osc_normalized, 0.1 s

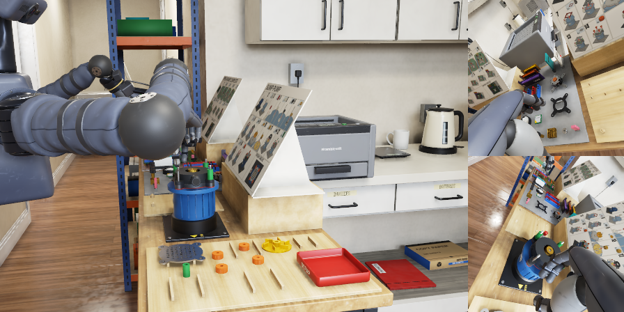R 390 -179 223, 0 0 -100, 60 80 0, 27, tips 15 26 124, 23 68 126, 6 68 125, -10 40 66, -21 39 60. L 471 305 240, 0 0 -100, -100 0 0, 96, tips 15 12 123, 21 -106 124, 4 -106 125, -13 -107 122, -28 -104 102. Base. Camera -62 -1149 446, 52 83 -20, 85 -53 -1

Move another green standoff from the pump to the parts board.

[0.066, 0.160, 0.005, -0.009, 0.002, -0.048, 0.44, 0.000, 0.000, 0.000, 0.000, 0.000, 0.000, 0.000, 0.000, 0.000, 0.000, 0.000, 0.000, 0.000, 0.000, 0.000, 0.000, 0.000, 0.000, 0.000, 0.000, 0.000, -1.00, 0.000, 0.000, 0.000, 0.000, 0.000, 0.000, 0.000, 0.000, 0.000, 0.000, 0.000, 0.000, 0.000, 0.000, 0.000, 0.000, 0.000, 0.000]
